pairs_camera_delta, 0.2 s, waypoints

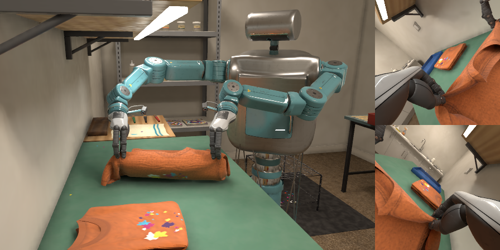R -202 88 929, 4 100 -6, 10 -7 -99, 0, tips 17 36 125, 22 51 126, 3 49 125. L 86 90 921, -6 100 5, 28 -3 96, 0, tips 15 -37 125, 21 -52 126, 5 -49 125. Base. Camera 414, 0 -97 -24

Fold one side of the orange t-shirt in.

R: position x=+0 y=+20 z=+5 rotation rx=-0.1 ry=+0.0 rz=+0.1 thumb thumb_x=+3 thumb_y=+33 thumb_z=-15 index index_x=-3 index_y=-22 index_z=-11 middle middle_x=+2 middle_y=-8 middle_z=-4 | L: position x=+1 y=+21 z=+6 thumb thumb_x=+4 thumb_y=-31 thumb_z=-15 index index_x=-1 index_y=+21 index_z=-10 middle middle_x=+0 middle_y=+10 middle_z=-6 | base forward=+0 left=+0 turn_left=+0.0
